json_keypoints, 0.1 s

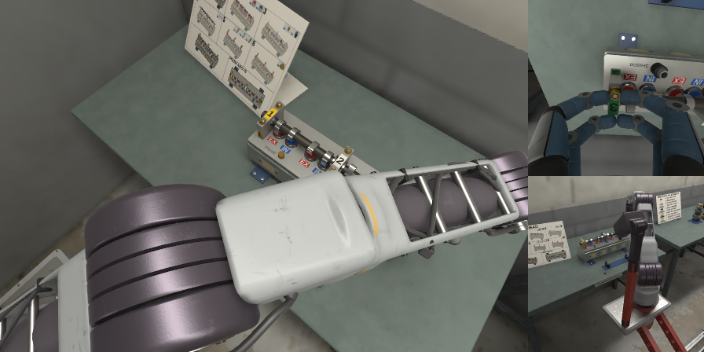R 889 -368 1061, 20 2 -98, -11 99 0, 11, tips 19 -14 131, 18 13 131, -18 8 130, -18 -7 131. Base. Camera 558 -249 1639, 32 28 -91, 65 -76 -1
{"arm": {"points": [865.7, -370.3, 1178.5, 891.1, -383.1, 1060.9, 887.8, -352.4, 1060.9], "thumb": [18.6, -14.0, 130.8], "index": [18.4, 12.8, 130.9], "middle": [-18.4, 7.6, 130.5], "ring": [-18.4, -7.4, 130.7]}, "base": [0.0, 0.0, 0.000]}

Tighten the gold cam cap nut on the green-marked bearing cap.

{"arm": {"points": [865.8, -370.3, 1178.0, 890.7, -378.2, 1060.4, 888.4, -357.2, 1060.4], "thumb": [18.6, -9.0, 127.8], "index": [18.4, 3.8, 126.9], "middle": [-18.4, 1.6, 126.5], "ring": [-18.4, -1.4, 126.7]}}
